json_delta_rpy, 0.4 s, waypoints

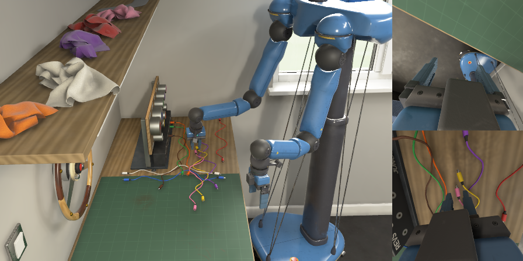R 534 -207 898, -4 -27 -96, -99 13 0, 27. L 439 387 982, 0 0 -100, 0 -100 0, 94. Base. Camera 970 1509 1958, -22 -85 -48, -96 27 -3

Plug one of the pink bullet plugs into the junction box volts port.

{"right": {"position": {"x": 1.0, "y": 0.3, "z": -28.2}, "rotation": {"roll": 0.0, "pitch": 0.0, "yaw": -0.4}, "grip": 0.18}, "left": {"position": {"x": 0.1, "y": -0.1, "z": 0.0}}, "base": {"forward": -0.1, "left": 0.1, "turn_left": 0.0}}
